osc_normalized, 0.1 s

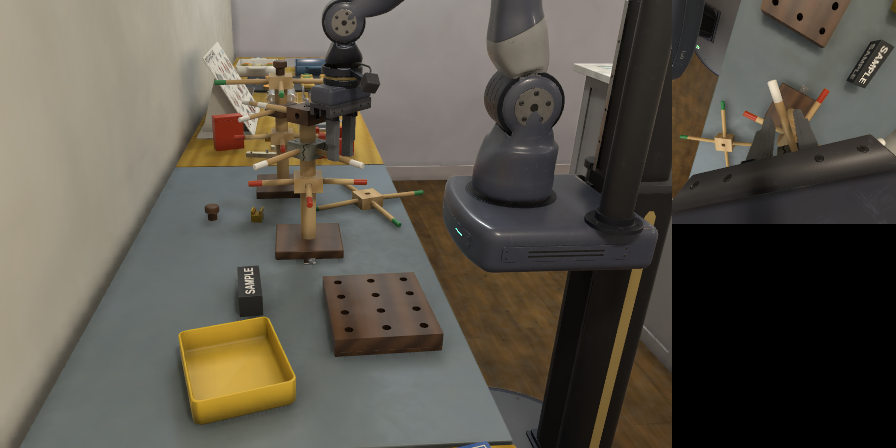R 378 -12 1012, 1 0 -100, 70 71 0, 28. Base. Camera 462 1009 1323, -7 -91 -40, -100 7 1

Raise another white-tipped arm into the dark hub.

[0.001, -0.001, -0.008, 0.000, 0.000, 0.000, 0.49, 0.000, 0.000, 0.000]
